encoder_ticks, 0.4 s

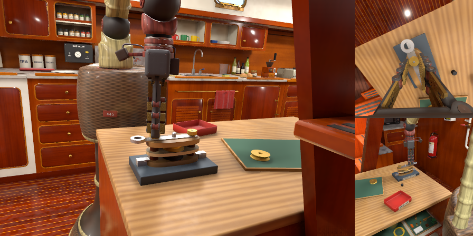R joints -17 39 19 76 0 45 -71, 690 196 115, 0 0 -100, -100 4 -1, 24. Torso joints 328. Base. Camera 1246 190 285, -96 10 -25, 9 99 6
1860,2491,2267,2912,2046,2562,1237,24,328,0,0,2048

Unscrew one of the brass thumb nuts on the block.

1859,2488,2271,2912,2040,2563,601,14,328,0,0,2048
